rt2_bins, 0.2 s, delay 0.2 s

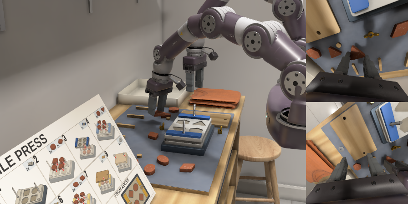R 426 -218 140, 0 0 -100, 33 94 0, 57. L 551 -118 68, 17 -8 -98, 47 88 1, 39. Base. Camera 151 1191 548, 29 -91 -31, -95 -30 -1

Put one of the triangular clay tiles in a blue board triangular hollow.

0 147 117 123 129 127 67 102 113 145 138 129 132 72 157 128 128 128
